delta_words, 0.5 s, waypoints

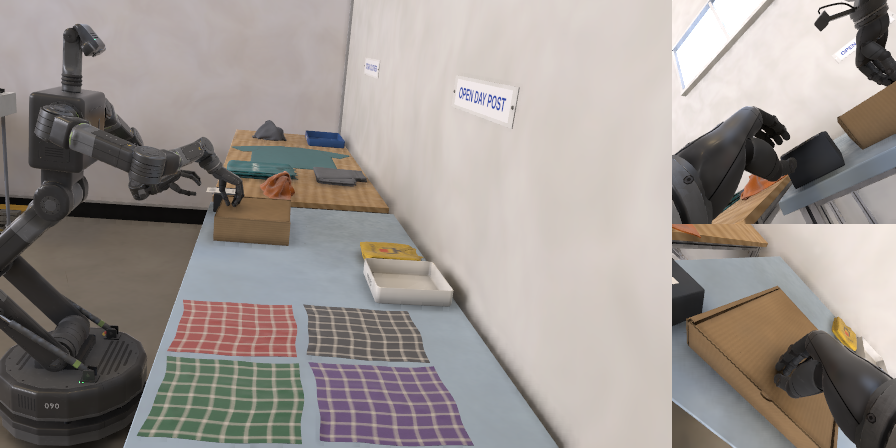R -324 576 2151, 5 100 2, 95 -6 30, 4, tips 15 38 124, 21 57 126, 4 56 125, -13 57 122, -28 59 109. L -503 595 2389, 92 37 9, -37 93 -4, 30, tips 14 -25 125, 21 -69 125, 4 -69 125, -12 -70 122, -28 -72 109. Base. Camera 674, 3 28 96, 100 -10 0

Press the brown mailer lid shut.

R left 2 down 5 open 3t500497501i500500500m500501500r500500500l500500500 L right 0t500500500i500500500m500500500r500500500l500500500 B500500500
